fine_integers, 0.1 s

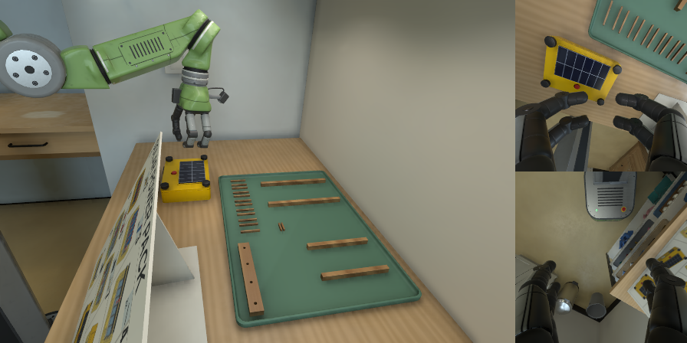R 377 -91 1058, 0 0 -100, 0 100 0, 126, tips 18 -74 147, 18 74 147, -18 74 147, -18 -74 147. L 192 536 949, -4 -15 -99, 97 -25 0, 35, tips 18 26 131, 18 -25 131, -18 -25 130, -18 25 131. Base. Camera 743 175 1237, -58 65 -49, 73 68 5
37750,-9092,105772,-1,-31402,14,12610,1842,-7386,14666,1842,7366,14673,-1842,7366,14673,-1842,-7368,14672,19194,53558,94938,24049,18599,-1971,3464,1785,2564,13054,1842,-2500,13090,-1842,-2471,13043,-1842,2505,13055,0,0,0

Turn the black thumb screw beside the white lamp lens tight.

done
